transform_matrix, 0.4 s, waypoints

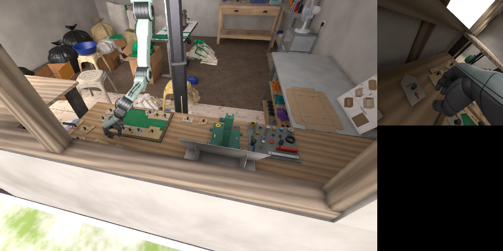R 359 565 76, 0 -1 -100, 99 -11 0, 24, tips 19 35 148, 31 78 150, 8 78 150, -13 48 80. Base. Camera -7 1377 886, -10 -71 -70, -99 16 -2
matrix: 0.106 0.994 -0.001 0.359 0.994 -0.106 -0.013 0.565 -0.013 0.000 -1.000 0.076; gripper: 0.024; thumb: 0.019 0.035 0.148; index: 0.031 0.078 0.150; middle: 0.008 0.078 0.150; ring: -0.013 0.048 0.080
base: 0.000 0.000 0.000

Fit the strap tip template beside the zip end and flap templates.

matrix: -0.182 0.983 0.004 0.374 0.983 0.182 -0.002 0.634 -0.003 0.004 -1.000 0.075; gripper: 0.025; thumb: 0.019 0.034 0.149
